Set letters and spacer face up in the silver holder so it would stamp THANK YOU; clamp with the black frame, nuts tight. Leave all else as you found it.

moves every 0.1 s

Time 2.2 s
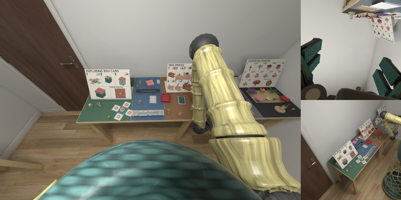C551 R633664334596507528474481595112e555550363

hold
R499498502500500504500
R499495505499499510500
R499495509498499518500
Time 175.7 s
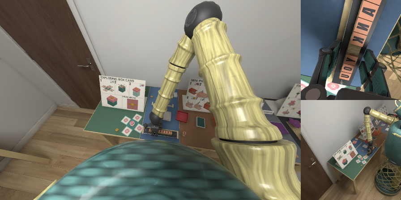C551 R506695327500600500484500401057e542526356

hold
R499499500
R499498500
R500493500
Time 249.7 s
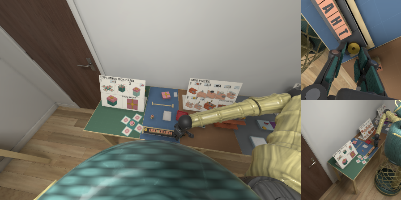C551 R549691317500600500579500561028e655579313

R504500505500460501500
R504500506500452500500e493478510
R503499507500449500500e489475513
R501500509500447500500e484472518
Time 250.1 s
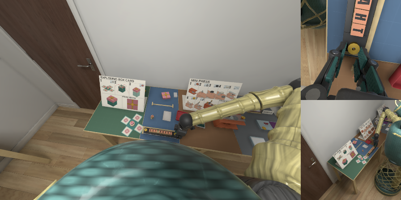C551 R550691319499600500519500598028e652569317

R500500510500446500500e480471520
R498498509500446499500e477471522
R497499507500450499500
R496499506500458500489
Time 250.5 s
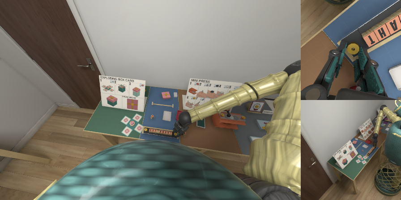C551 R550691323500600500445500583028e643557326

R499500502500484500500
R502500497500517500500e511511491
R503500494500539500500
R503500492500550500500e525531478
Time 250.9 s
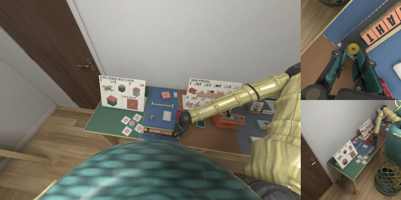C551 R550691322500600500471500596022e644558325

R501500491500554500494e525531477
R499500490499554500500e521532478
R497500491499553500500e516529483
R496500492500553500500e512527485
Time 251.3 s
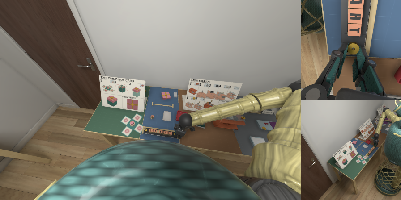C551 R550691318500600500549500587021e653572316

R495500493500548500500e509524488
R494500494500543501500e506520490
R495500496500529501500e504512494
R498500498500512500500e501505498
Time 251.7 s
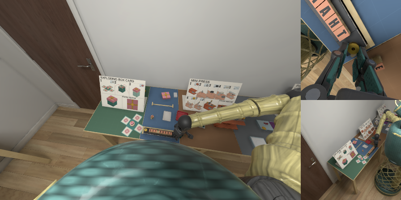C551 R548692316500600500587500550021e655580313

R499500500
hold
R499500500500500500510
R501500501500490500506
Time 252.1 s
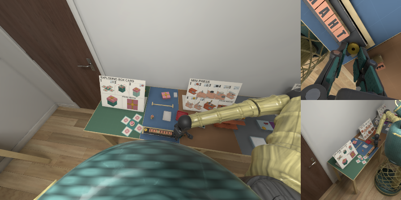C551 R548692316500600500586500550031e656581312

R503500502500474500500
R504500504500461500500e496482507
R504500506500453500500e494480509
R504499508500449500500e490475512
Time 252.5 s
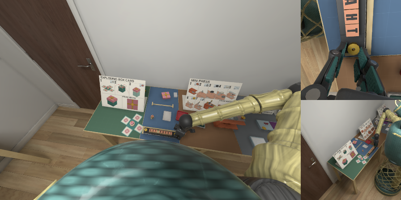C551 R550692318500600500541500591028e654573315

R503499509500447500500e485472516
R500499509500446499500e482472520
R498499509500447499500e476472523
R497500508500450500500e475472522
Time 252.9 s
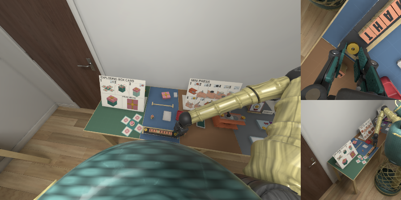C551 R550692322500600500463500593028e646562323

R496499507500456500500e474473521
R498499503500478500489e485486511
R501499498500510500500
R503500494500535500500e521522483
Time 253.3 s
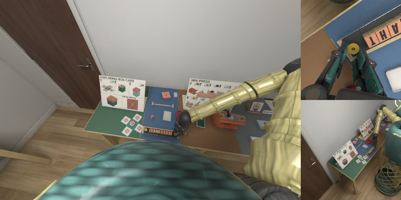C551 R550691323500600500451500587022e642556327

R503500492500548500500e527531477
R502500491499553500500e524531477
R500500491499554500494e519528480
R497500491500553500500e515529483
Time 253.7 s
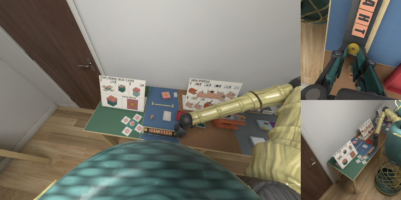C551 R550691319500600500528500596021e652568318

R496500491500552500500
R495500493500549500500e508526488
R494500494500544500500
R496500497500525501510
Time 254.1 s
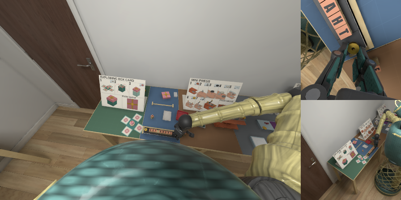C551 R548691316500600500582499557021e655578313

R500501501500493501506
R503500503500468500500e496487505
R504500505500455500500
R504499508500449500500
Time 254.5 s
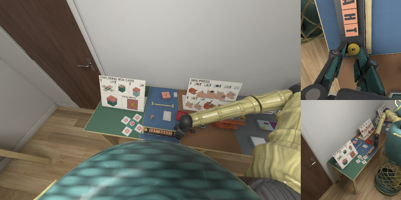C551 R550692318500600501545500589028e654574315

R502499509500447500500e487474515
R501499509500447499500e483474518
R499500509500446499500e480473521
R497499508500449500500
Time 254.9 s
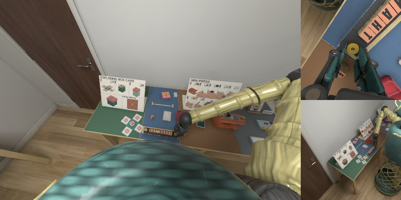C551 R550692322500600500467499594028e647563322

R496499507500454500500
R497499504500471500489
R500500500500503500500e502503498
R503500495499532500500e521521483
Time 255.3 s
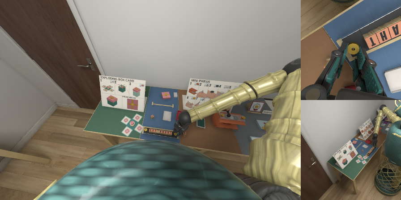C551 R550692323500600500448500586022e642556327

R504500492499547500500e524530478
R502500490500553500500e525530477
R500500490500554500494e521530478
R498500490500554500500e516528482
